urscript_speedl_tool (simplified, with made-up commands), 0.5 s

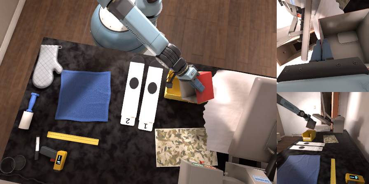R 283 797 203, 72 48 -51, -35 88 33, 7. Camera 1106, 0 97 23, 100 0 0

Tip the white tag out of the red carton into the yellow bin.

speedl(in_tool([-0.096, 0.026, 0.012, 0.41, -0.37, 0.50]), a=5)
rq_move(243)
